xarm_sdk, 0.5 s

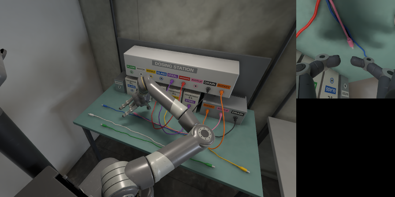R 562 253 911, 15 34 -93, -87 50 4, 20, tips 0 -23 158, 30 125 157, 0 21 160, -30 122 159. Base. Camera -73 -213 1648, 65 40 -65, 50 -86 -2
arm.set_servo_cartesian([561.5, 253.0, 910.7, 177.2, 21.8, -120.9])
arm.set_gripper_position(114)
arm.move_thumb(0.0, -22.9, 158.0)
arm.move_index(30.3, 124.8, 156.9)
arm.move_middle(0.0, 20.7, 160.1)
arm.move_ring(-30.3, 122.2, 159.3)
base.move(0.0, 0.0, 0.0)

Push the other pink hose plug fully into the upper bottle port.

arm.set_servo_cartesian([558.3, 257.6, 868.3, 177.2, 21.8, -119.4])
arm.set_gripper_position(112)
arm.move_thumb(0.0, -22.8, 158.0)
arm.move_index(30.3, 124.9, 156.4)
arm.move_middle(0.0, 20.5, 160.5)
arm.move_ring(-30.3, 125.6, 155.9)
base.move(0.1, 0.0, 0.0)
